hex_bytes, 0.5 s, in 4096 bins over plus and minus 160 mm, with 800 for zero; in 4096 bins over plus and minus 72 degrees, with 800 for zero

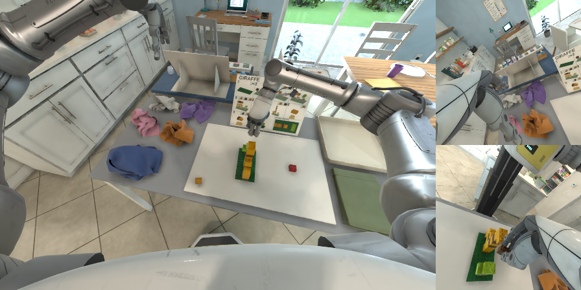R 167 504 446, 0 100 2, -56 2 -83, 10, tips 17 39 134, 26 64 135, 6 65 135, -11 45 63. L -180 209 547, 0 100 0, 6 0 -100, 104, tips 9 10 133, 25 -112 135, 6 -113 135, -11 -113 131. Base. Camera 724, 0 81 59, 100 0 0

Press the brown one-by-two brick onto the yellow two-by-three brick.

8D5B1F8018048075C2FFF8008008008017F67F18008008007FF8137DE7FA800801800800800000800800800800800800800800800800800800800800800
